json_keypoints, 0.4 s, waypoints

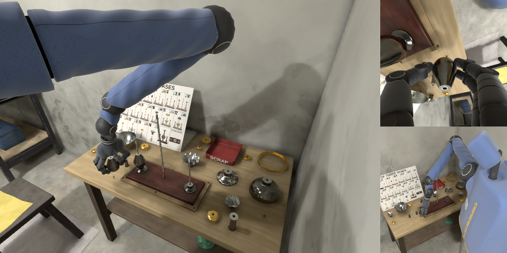R 430 -531 814, 28 0 -96, 3 100 1, 47, tips 0 -35 176, 15 32 178, -15 37 178. Base. Camera -375 -378 1493, 68 -50 -54, -61 -80 -2
{"arm": {"points": [396.5, -531.0, 929.4, 428.9, -564.4, 813.8, 430.9, -497.3, 814.4], "thumb": [0.0, -35.1, 176.1], "index": [15.2, 32.1, 177.7], "middle": [-15.2, 36.9, 177.7]}, "base": [0.0, 0.0, 0.000]}

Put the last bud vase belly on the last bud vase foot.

{"arm": {"points": [275.5, -582.8, 996.9, 298.9, -616.8, 881.2, 317.1, -567.6, 882.3], "thumb": [0.0, -24.2, 173.6], "index": [15.2, 23.6, 175.9], "middle": [-15.2, 27.1, 175.8]}, "base": [0.0, 0.0, 0.001]}
